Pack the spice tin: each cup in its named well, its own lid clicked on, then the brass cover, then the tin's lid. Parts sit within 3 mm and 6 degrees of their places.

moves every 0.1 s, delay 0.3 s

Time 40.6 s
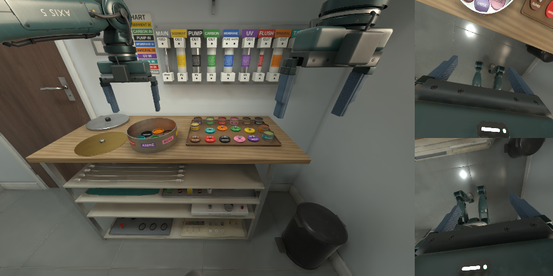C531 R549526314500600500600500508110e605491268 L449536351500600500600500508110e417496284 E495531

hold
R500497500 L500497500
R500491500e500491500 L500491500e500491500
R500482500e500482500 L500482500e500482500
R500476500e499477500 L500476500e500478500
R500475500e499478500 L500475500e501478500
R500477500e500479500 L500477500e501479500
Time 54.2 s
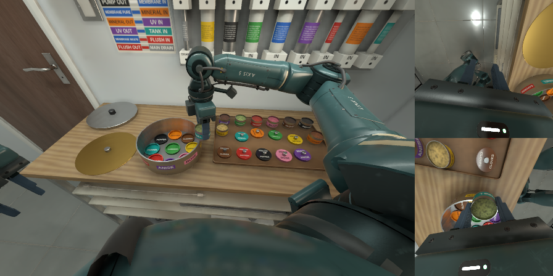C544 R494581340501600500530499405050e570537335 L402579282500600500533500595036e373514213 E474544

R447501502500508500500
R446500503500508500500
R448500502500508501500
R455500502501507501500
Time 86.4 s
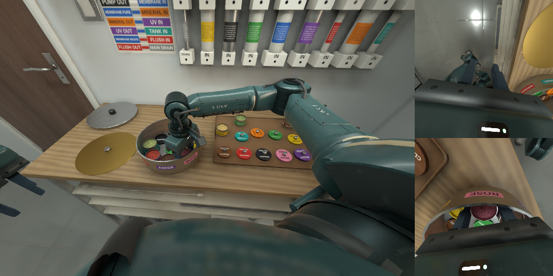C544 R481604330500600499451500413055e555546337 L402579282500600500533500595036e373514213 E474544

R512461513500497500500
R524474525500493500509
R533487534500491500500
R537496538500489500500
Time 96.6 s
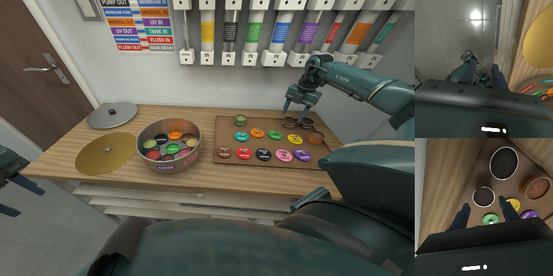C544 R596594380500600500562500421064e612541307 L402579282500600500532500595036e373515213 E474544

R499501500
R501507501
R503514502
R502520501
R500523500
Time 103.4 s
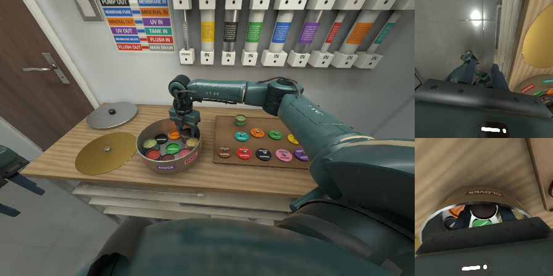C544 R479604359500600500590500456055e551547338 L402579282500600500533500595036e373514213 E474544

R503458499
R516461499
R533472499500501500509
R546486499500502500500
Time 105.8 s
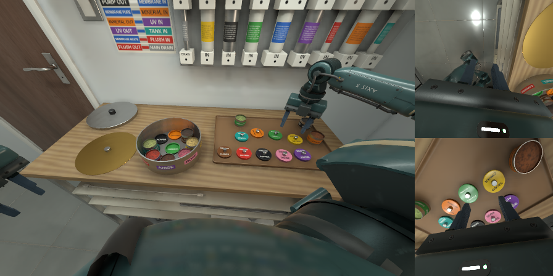C544 R588591356500600500584500445064e621538290 L402579282500600500533500595036e373514213 E474544

R537503499500502499500
R524502499
R512501500
R504500500500500500500
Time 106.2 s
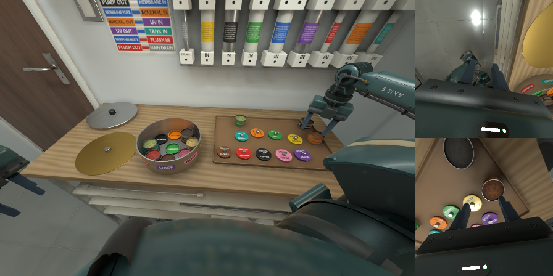C544 R609593356500600500583500444064e624538283 L402579282500600500533500595036e373514213 E474544

R501500500
R500500500
hold
R499501500
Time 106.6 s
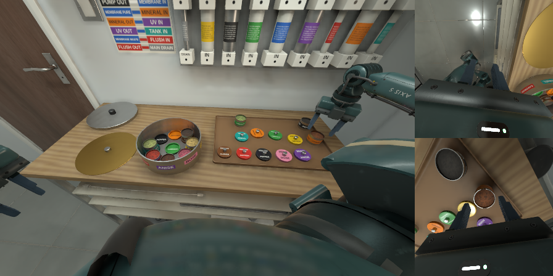C544 R614594355500600500582500443064e624538281 L402579282500600500533500595036e373514213 E474544

R501507500
R502514500
R501520500
R500522500
R500517500
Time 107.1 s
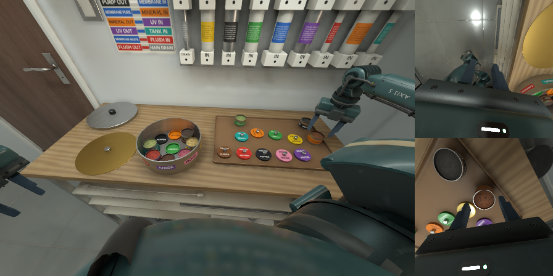C544 R614596355500600500582500443064e624538281 L402579282500600500533500595036e373514213 E474544

R500510500
hold
hold
R500500500500500500477
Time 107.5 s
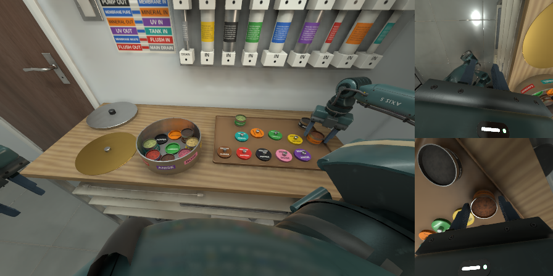C544 R614604355500600500582500443064e624538282 L402579282500600500533500595036e373514213 E474544

hold
hold
hold
hold
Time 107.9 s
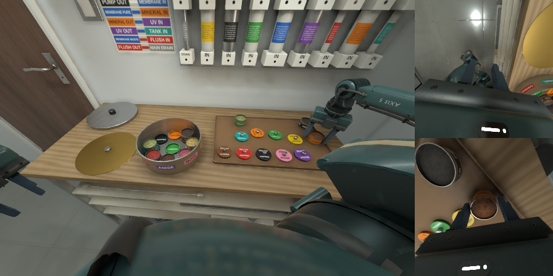C544 R614604355500600500582500443058e624538282 L402579282500600500533500595036e373514213 E474544

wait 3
R500491500500499500500
R500481500500497500500
R499467500500495500500
R496456500500493500500
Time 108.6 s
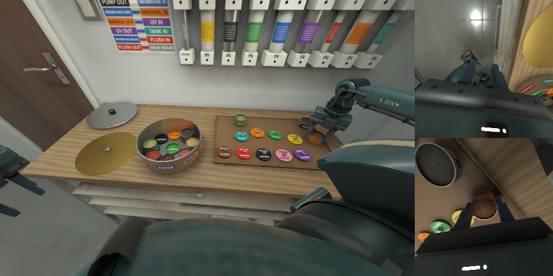C544 R614604355500600500582500443050e624538282 L402579282500600500533500595036e373514213 E474544

R483456501500492500500e499503505
R468464502500491500500
R455480503500491500500
R448494503500492500500
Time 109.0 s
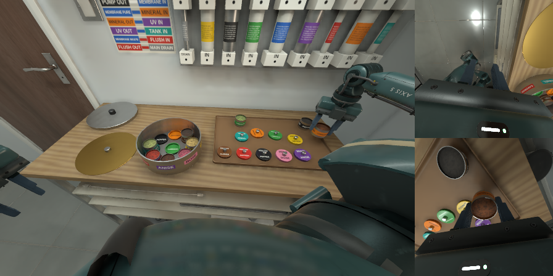C544 R613591355500600500586500449050e624537281 L402579282500600500532500595036e373514213 E474544

R445500503499492500500
R445501503500492500500
R445501504500491500500
R445501504500491500500
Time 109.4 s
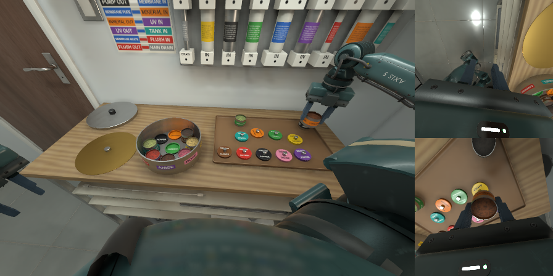C544 R596581357501600500592500460050e622538287 L402579282500600500533500595036e373514213 E474544

R445501503500492501500
R445501503500492501500e479501531
R445500503500491500500e475499533 Le500499500
R445501504500491500500e472499533
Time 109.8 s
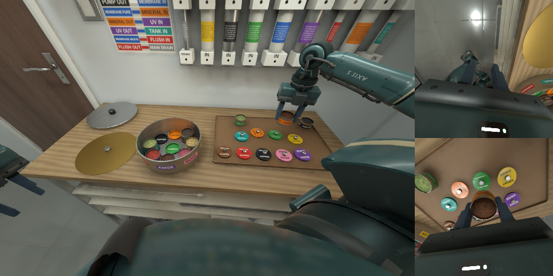C544 R572581358501600500596499473050e616539299 L402579282500600500533500595036e373514213 E474544

R446500504500492500500
R446501503500492501500
R445501503500492501500
R446500504500492500500
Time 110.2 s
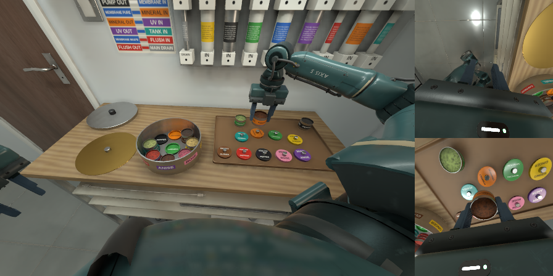C544 R548582360501600500599499485050e606539314 L402579282500600500532500595036e373514213 E474544

R446500504500491500500
R445501503501491500500e457498522
R445501503501492501500e455497519
R446500503500492501500e452498516
